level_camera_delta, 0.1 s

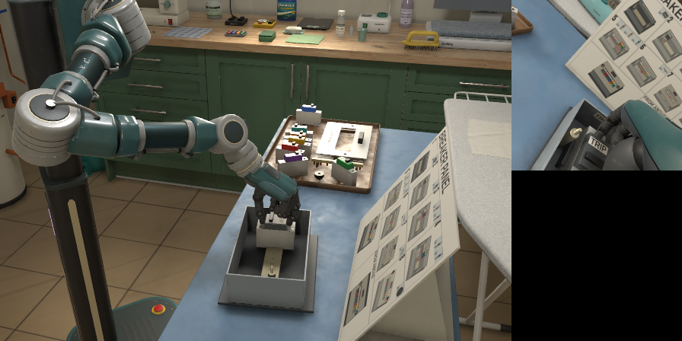R 41 616 905, -1 100 -1, 99 1 -13, 26, tips 14 17 124, 14 71 125, 6 45 63, -11 43 56, -22 42 51. Base. Camera 695, 0 48 88, 100 1 0

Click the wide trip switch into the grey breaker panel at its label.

R497513500500500501485t502517497i503484496m500500500r500500500l501499500 B500500500
